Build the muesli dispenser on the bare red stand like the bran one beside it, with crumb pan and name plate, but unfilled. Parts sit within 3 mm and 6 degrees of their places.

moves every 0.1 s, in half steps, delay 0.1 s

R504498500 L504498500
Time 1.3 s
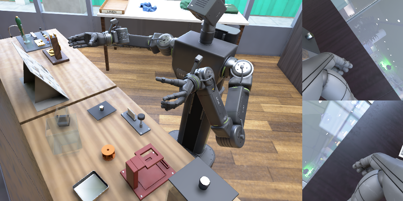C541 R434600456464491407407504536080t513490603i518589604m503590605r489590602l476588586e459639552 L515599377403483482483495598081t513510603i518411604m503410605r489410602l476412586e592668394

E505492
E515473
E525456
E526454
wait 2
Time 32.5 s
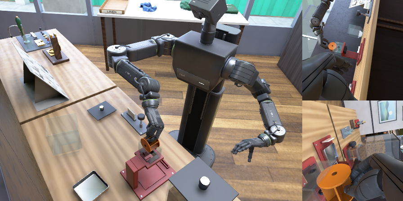C541 R508661380463581454569490428000t513533604i519545605m505544605r491536547l482535543e467629479 L621713402453569445588545483081t513510603i518411604m503410605r489410602l476412586e665677491

R500514503
R500514503
R500514503
R499514502
R499514502
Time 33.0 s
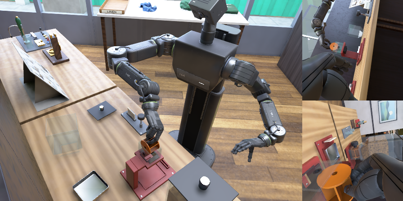C541 R508664380463581454569490428000t513533604i519545605m506544605r491536547l482535543e467631479 L621713402453569445588545483081t513510603i518411604m503410605r489410602l476412586e665677491

R500514503
R500514503i499495498
R500514503
R500514503
R500514503
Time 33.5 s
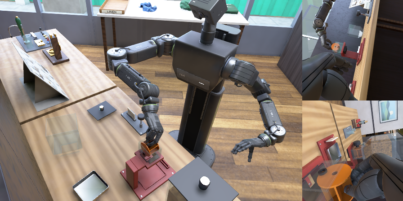C541 R508667380463581454568490428000t513533604i519545605m506544605r491536547l482535543e467632479 L621713402453569445588545483081t513510603i518411604m503410605r489410602l476412586e665677491

R500514503
R500514503
R500514503
R500514503
R500514503
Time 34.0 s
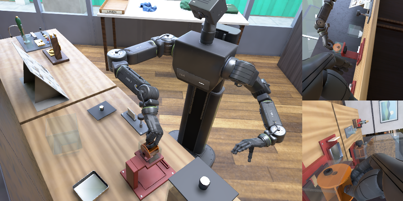C541 R508670380463581454569490428000t513533604i519545605m506544605r491536547l482535543e467634479 L621713402453569445588545483081t513510603i518411604m503410605r489410602l476412586e665677491

R500514503
R500514503
hold
hold
hold
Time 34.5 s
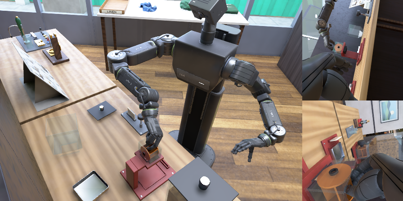C541 R508673380463581454569490428000t513533604i519545605m506544605r491536547l482535543e467636479 L621713402453569445588545483081t513510603i518411604m503410605r489410602l476412586e665677491

Rt501510496i500496498
R498500503t500505499i500498500m500498499
Rt500499500i499500500m500501500
Ri499501500
R499500502t500498500i500501500m500501500
Rt500498500i500502500m500502500
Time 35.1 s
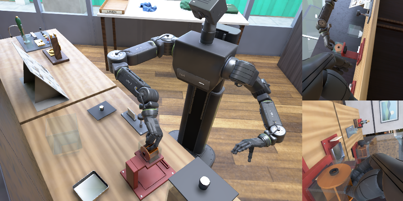C541 R508673380463581454569490428001t513532604i519546605m506545606r491536547l482535543e467636479 L621713402453569445588545483081t513510603i518411604m503410605r489410602l476412586e665678491

Rt500497500i500503500m500504500
Rt500496500i500505500m500507500r500499503l500499503
Ri501504500
Rt500497500r501497504l501498503
Rr500499505l501499504
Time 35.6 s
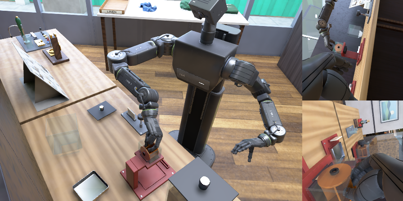C541 R508673380463581454568490428011t513528604i519551605m506552606r491535550l482534545e467636479 L621713402453569445588545483081t513510603i518411604m503410605r489410602l476412586e665677491

R500490503
R502478504i500501500
R504460508r500500502l500500501e498470499
R506444512r500500501l500500501
R509436514
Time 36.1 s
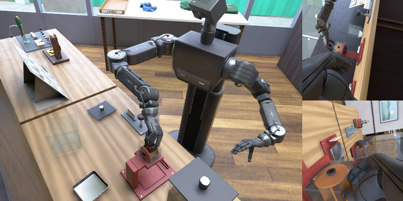C541 R508669381463581454569490428014t513526604i520553605m506553606r492534555l482533549e467633480 L621713402453569445588545483081t513510603i518411604m503410605r489410602l476412586e665678491

R511436516
R509450514
R507468510
hold
hold
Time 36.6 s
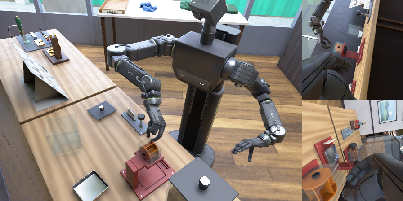C541 R510660383463581454568490428014t513526604i520553605m506553606r492534555l482533550e466628480 L621713402453569445588545483081t513510603i518411604m503410605r489410602l476412586e665678492

hold
hold
R496504522500492500500t500496500i500504500m499504499
R493510545503484500500t500490500i500509500m499509499
R487518576506472502500t500486500i500514500m500514500
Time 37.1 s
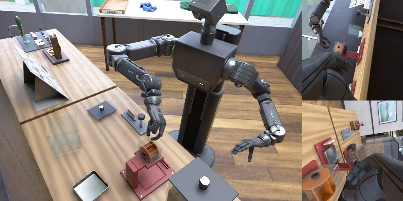C541 R510660385465581453571490430022t513522604i520557605m505557605r492534555l482533550e465628482 L621713402453569445588545483081t513510603i518411604m503410605r489410602l476412586e665678492

R481526601509464502500t500483500i500517500m500516500
R476534627512454501500t500487500i500513500m500513500
R474540646513444503500
R471542659514440501500t500496500
R469540665514436501500e466520643
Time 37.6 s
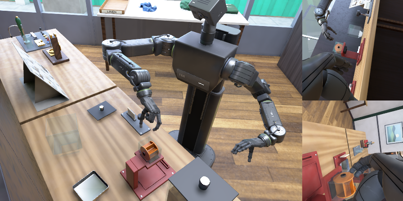C541 R506666405476583450587495450056t513505604i520574605m505574605r492534555l482533550e458630497 L621713402453569445588545483081t513510603i518411604m503410605r489410602l476412586e665678491

R470538668516434502500
R470536668516434502500
R472540665516434502500
R474548656516438499500
R476558633514446501500
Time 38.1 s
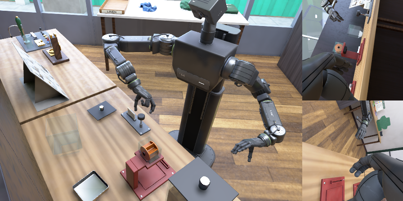C541 R500674437495588452599500490058t513504604i520574605m505575605r492534555l482533550e453634524 L621713402453569445588545483081t513510603i518411604m503410605r489410602l476412586e665677491

R481568604513456500500
R489570567
R495566536506482499500
R499548514
R501528506502496501500
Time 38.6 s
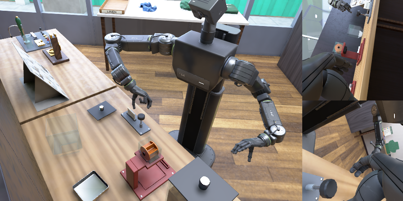C541 R498686453506590458599500513058t513504604i520574605m505575605r492534555l482533550e455639537 L621713402453569445588545483081t513510603i518411604m503410605r489410602l476412586e665677491

hold
hold
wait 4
R501498498
hold
hold
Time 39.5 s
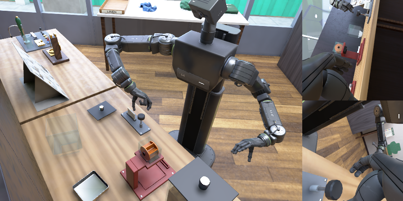C541 R498689453506591458599501514058t513504604i520574605m505575605r492534555l482533550e455640536 L621713402454569445588545483081t513510603i518411604m503410605r489410602l476412586e665677491

R501500498
hold
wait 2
R502516497e498498496
R502534494
R502548491
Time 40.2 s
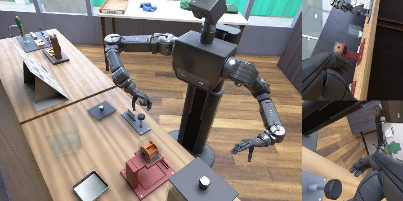C541 R498689453506591458599501514058t513504604i520574605m505575605r492534555l482533550e455640536 L621713402454569445588545483081t513510603i518411604m503410605r489410602l476412586e665677491

R501552488
R503546490
R502538491
R502526494
R501514498
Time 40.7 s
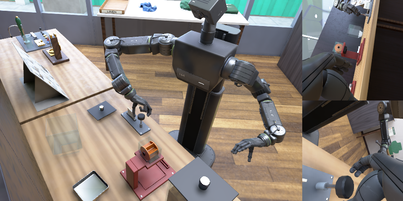C541 R498699451506591458599500514058t513504604i520574605m505575605r492534555l482533550e455644532 L621713402454569445588545483081t513510603i518411604m503410605r489410602l476412586e665678491

hold
R502500501
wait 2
Rt500506500i500494500m500495500
hold
Rt500506500i500495500m500495500
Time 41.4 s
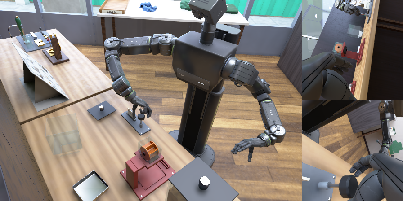C541 R498700450506591458599501514056t513505604i520573605m505574605r492534555l482533550e455644532 L621713402454569445588545483081t513510603i518411604m503410605r489410602l476412586e665678491

Rt500505500i500495500m500495500
Rt500505500i500495500m500495500
Rt500504500i500495500m500495500
Rt500504500i500495500m500495500
Rt500504500i500495500m500495500
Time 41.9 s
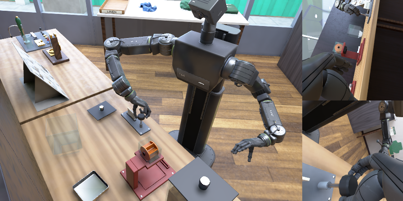C541 R498700450506591458599501514039t513513604i520564605m505565605r492534555l482533550e455644532 L621713402454569445588545483081t513510603i518411604m503410605r489410602l476412586e665678491

Rt500499500i500501500m500495500
Rt500501500i500499500m501500500
Rt501510499i500495499m500498499r500500499l500500499
Rt501519497i499491499m500494498r500500497l501500498
Rt501517497
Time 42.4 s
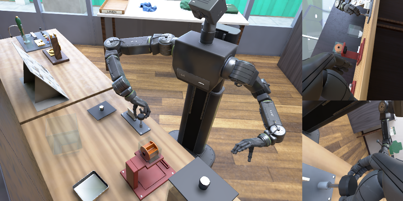C541 R498700450506591458599501514036t513514605i520563605m506562605r492534555l482533550e455644532 L621713402454569445588545483081t513510603i518411604m503410605r489410602l476412586e665678491

Rt501517496i499490498m500491498l501500498
R502492501i499489498r500500498l501500498
R500478500r500500498
R500460500t501517496r500500498l500500498
R500444500
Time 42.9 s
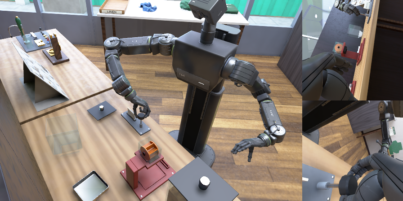C541 R498697450506591458599500514033t513515604i520562606m506561605r492533551l483533546e455643532 L621713402454569445588545483081t513510603i518411604m503410605r489410602l476412586e665678491

R500438500i499490498r500500498l500500498
R502440501t502520495i499489497m499491497r500500498l500501498
R502454501t502522494i499488497m499490496r500501498
R502472501t502523494m499489496
Rr500501499l500501499
